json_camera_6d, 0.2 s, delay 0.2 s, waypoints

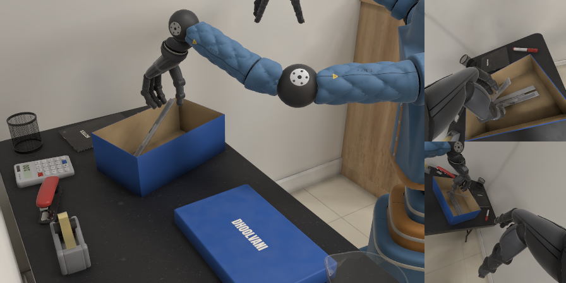R 185 -341 1300, 2 87 49, -96 -11 24, 96, tips 17 -13 122, 29 106 124, 6 107 125, -18 107 121. L -111 -107 1230, 17 90 39, 84 7 -54, 41, tips 17 -18 124, 26 -76 125, 6 -76 124, -15 -76 121. Camera 685, -2 -87 -49
{"right": {"position": [0.185, -0.341, 1.300], "rotation": [-0.265, 0.476, -0.839, -0.964, -0.108, 0.243], "gripper": 0.096, "thumb": [0.017, -0.013, 0.122], "index": [0.029, 0.106, 0.124], "middle": [0.006, 0.107, 0.125], "ring": [-0.018, 0.107, 0.121]}, "left": {"position": [-0.111, -0.107, 1.230], "rotation": [0.511, -0.425, 0.747, 0.842, 0.071, -0.535], "gripper": 0.041, "thumb": [0.017, -0.018, 0.124], "index": [0.026, -0.076, 0.125], "middle": [0.006, -0.076, 0.124], "ring": [-0.015, -0.076, 0.121]}}

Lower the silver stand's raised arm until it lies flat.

{"right": {"position": [0.185, -0.341, 1.299], "rotation": [-0.265, 0.475, -0.839, -0.964, -0.109, 0.242], "gripper": 0.096, "thumb": [0.017, -0.013, 0.122], "index": [0.029, 0.106, 0.124], "middle": [0.006, 0.107, 0.125], "ring": [-0.018, 0.107, 0.121]}, "left": {"position": [-0.121, -0.102, 1.239], "rotation": [0.509, -0.427, 0.748, 0.844, 0.074, -0.532], "gripper": 0.041, "thumb": [0.017, -0.018, 0.124], "index": [0.026, -0.075, 0.124], "middle": [0.006, -0.076, 0.124], "ring": [-0.015, -0.076, 0.121]}}
